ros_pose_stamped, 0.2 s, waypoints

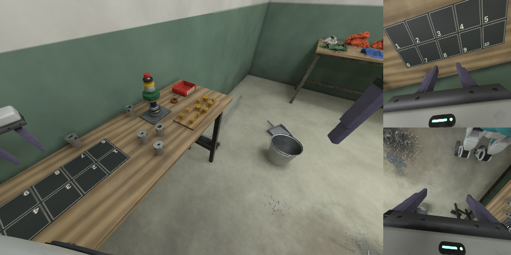R 399 -299 326, 0 0 -100, 0 100 0, 128. L 314 620 136, 5 9 -99, -86 50 0, 58. Base. Camera 150 17 537, 70 15 -70, 21 -98 0
right_pose: {position: {x: 0.3988, y: -0.2991, z: 0.3259}, orientation: {x: 0.000, y: 1.000, z: 0.001, w: 0.001}}
right_gripper: {position: 0.1280}
left_pose: {position: {x: 0.3141, y: 0.6196, z: 0.1357}, orientation: {x: -0.498, y: 0.866, z: 0.025, w: 0.045}}
left_gripper: {position: 0.0585}
base: {forward: 0.0000, left: 0.0000, turn_left: 0.000}

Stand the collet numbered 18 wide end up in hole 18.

right_pose: {position: {x: 0.3990, y: -0.2990, z: 0.3259}, orientation: {x: 0.000, y: 1.000, z: 0.001, w: 0.001}}
left_pose: {position: {x: 0.3514, y: 0.6223, z: 0.1357}, orientation: {x: -0.495, y: 0.867, z: 0.027, w: 0.044}}
base: {forward: 0.0001, left: 0.0000, turn_left: 0.000}
